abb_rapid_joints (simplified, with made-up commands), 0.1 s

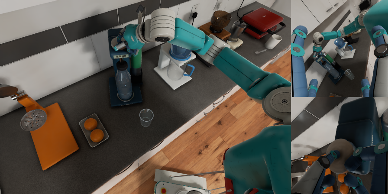R joints 40 68 -10 108 40 -92 -129, 546 -494 403, 70 -35 -62, -55 28 -78, 13, tips 0 -7 127, 19 0 91, 0 19 91, -20 0 91. L joints 52 30 3 117 -59 78 -97, 321 106 559, -26 -96 -7, -95 24 18, 126, tips 0 73 123, 73 0 123, 0 -73 123, -73 0 123. Torso joints 624. Camera 393 -33 772, 5 -53 -85, -99 -16 5
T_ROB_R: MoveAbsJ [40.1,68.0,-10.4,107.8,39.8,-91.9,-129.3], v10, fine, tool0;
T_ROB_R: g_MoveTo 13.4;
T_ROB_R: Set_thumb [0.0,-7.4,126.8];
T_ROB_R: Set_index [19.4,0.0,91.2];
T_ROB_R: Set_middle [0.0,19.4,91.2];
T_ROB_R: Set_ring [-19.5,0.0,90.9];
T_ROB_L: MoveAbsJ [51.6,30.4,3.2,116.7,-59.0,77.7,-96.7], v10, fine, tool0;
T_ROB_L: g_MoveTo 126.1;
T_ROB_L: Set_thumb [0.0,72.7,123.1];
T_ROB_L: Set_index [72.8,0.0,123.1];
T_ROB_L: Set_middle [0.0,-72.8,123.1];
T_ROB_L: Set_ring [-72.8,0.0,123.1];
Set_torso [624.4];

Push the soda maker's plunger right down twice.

T_ROB_R: MoveAbsJ [38.9,67.4,-11.1,106.7,39.8,-90.9,-129.5], v150, fine, tool0;
T_ROB_R: g_MoveTo 0.0;
T_ROB_R: Set_thumb [0.0,3.0,121.7];
T_ROB_R: Set_index [19.5,0.0,91.1];
T_ROB_R: Set_middle [0.0,19.7,91.4];
T_ROB_R: Set_ring [-19.1,0.0,91.4];
T_ROB_L: MoveAbsJ [52.0,30.2,2.7,116.0,-59.4,77.7,-96.9], v30, fine, tool0;
